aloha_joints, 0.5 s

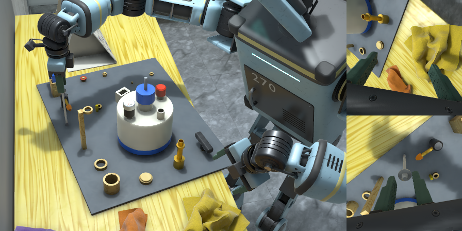R joints 124 57 -99 67 -85 92 51, 570 -488 1006, 0 0 -100, -65 -76 0, 28. L joints 108 47 -75 110 107 -74 57, 460 112 1031, -4 -52 -85, 8 85 -53, 90. Torso joints 432. Base. Camera 1127 541 1911, -54 -52 -67, -73 68 6
[1.885, 0.819, -1.314, 1.926, 1.861, -1.293, 0.993, 0.82, 2.171, 0.986, -1.725, 1.175, -1.483, 1.608, 0.889, 0.26, 0.432, 0.000, 0.000, 0.000]

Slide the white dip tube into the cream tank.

[1.883, 0.815, -1.317, 1.918, 1.864, -1.296, 0.991, 0.82, 2.153, 0.986, -1.726, 1.174, -1.484, 1.591, 0.888, 0.06, 0.432, 0.000, 0.000, 0.000]
